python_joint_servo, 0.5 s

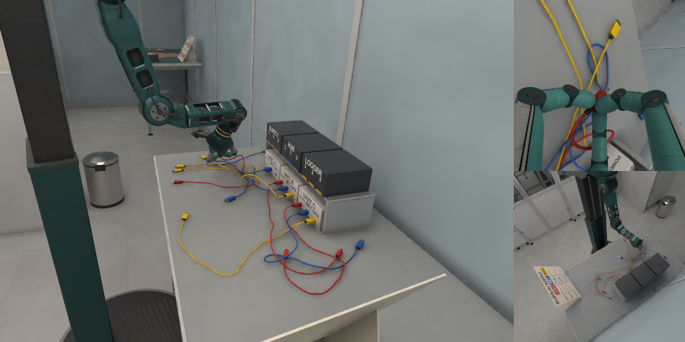R joints 3 10 80 21 -111 -31, 434 111 71, 27 62 -74, 86 20 47, 6, tips 0 -15 136, 3 2 134, -13 8 136. Torso joints 827. Base. Camera -112 -1034 596, 48 77 -42, 85 -52 3
arm.servo_j([0.049, 0.168, 1.399, 0.360, -1.939, -0.536])
arm.gripper.move(0.006)
arm.move_thumb(0.000, -0.015, 0.136)
arm.move_index(0.003, 0.002, 0.134)
arm.move_middle(-0.013, 0.008, 0.136)
torso.move(0.827)
base.move(0.000, 0.000, 0.000)

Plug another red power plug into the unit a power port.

arm.servo_j([0.097, 0.067, 1.458, 0.598, -1.729, -0.022])
arm.gripper.move(0.000)
arm.move_thumb(0.000, -0.006, 0.129)
arm.move_index(0.004, 0.003, 0.135)
arm.move_middle(-0.002, -0.002, 0.125)
